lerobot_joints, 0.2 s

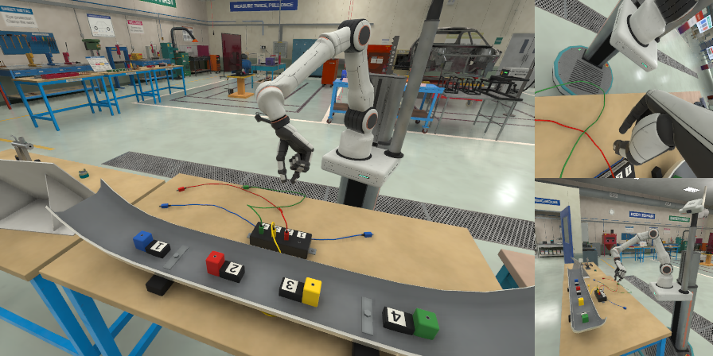R joints 16 18 104 -7 92 150, 537 -60 150, 39 15 -91, -83 48 -28, 5, tips 21 47 177, 22 86 178, 9 62 105, -14 57 94, -31 56 85. Torso joints 564. Base. Camera 1200 372 580, -68 -55 -48, -63 77 2
{"j1.pos": 16.2, "j2.pos": 18.1, "j3.pos": 104.2, "j4.pos": -6.8, "j5.pos": 91.6, "j6.pos": 150.1, "grip.pos": 4, "thumb_x.pos": 21.2, "thumb_y.pos": 47.5, "thumb_z.pos": 176.7, "index_x.pos": 22.0, "index_y.pos": 85.9, "index_z.pos": 178.2, "middle_x.pos": 9.2, "middle_y.pos": 61.8, "middle_z.pos": 105.0, "ring_x.pos": -13.9, "ring_y.pos": 57.2, "ring_z.pos": 93.9, "little_x.pos": -30.6, "little_y.pos": 55.6, "little_z.pos": 84.9, "t1.pos": 563.7, "forward.pos": 0.0, "left.pos": 0.0, "turn_left.pos": 0.0}

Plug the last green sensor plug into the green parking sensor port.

{"j1.pos": 21.3, "j2.pos": 16.1, "j3.pos": 108.2, "j4.pos": -0.3, "j5.pos": 88.3, "j6.pos": 150.6, "grip.pos": 4, "thumb_x.pos": 21.1, "thumb_y.pos": 47.6, "thumb_z.pos": 176.7, "index_x.pos": 21.8, "index_y.pos": 85.7, "index_z.pos": 178.1, "middle_x.pos": 9.2, "middle_y.pos": 61.7, "middle_z.pos": 105.0, "ring_x.pos": -13.9, "ring_y.pos": 57.2, "ring_z.pos": 94.0, "little_x.pos": -30.3, "little_y.pos": 55.6, "little_z.pos": 85.0, "t1.pos": 563.6, "forward.pos": 0.0, "left.pos": -0.2, "turn_left.pos": 0.0}
